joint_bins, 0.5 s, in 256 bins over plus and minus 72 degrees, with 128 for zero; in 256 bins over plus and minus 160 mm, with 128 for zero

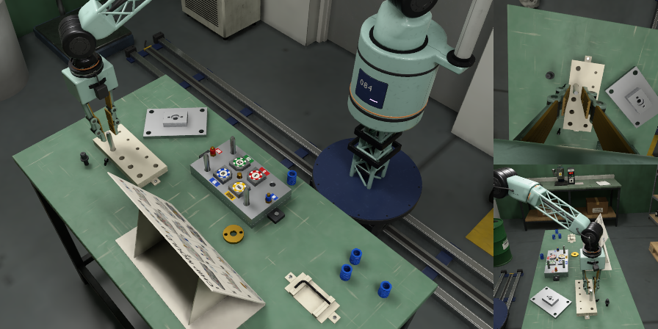R joints 22 61 60 0 59 68, 970 -377 112, -1 0 -100, -100 0 1, 31. Torso joints 167. Base. Camera 1390 741 1198, -44 -50 -75, -74 67 -1

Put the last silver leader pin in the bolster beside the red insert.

128 130 129 128 126 128 45 128 128 128 128
